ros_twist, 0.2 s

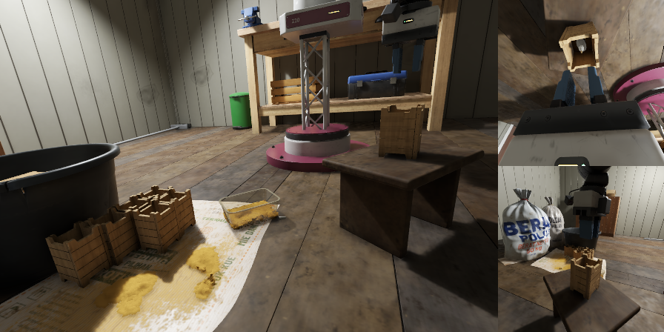R 681 320 399, 0 0 -100, -24 -97 0, 24. Camera 1355 244 377, -86 -43 -29, -42 90 -9

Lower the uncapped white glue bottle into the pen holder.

finished: true
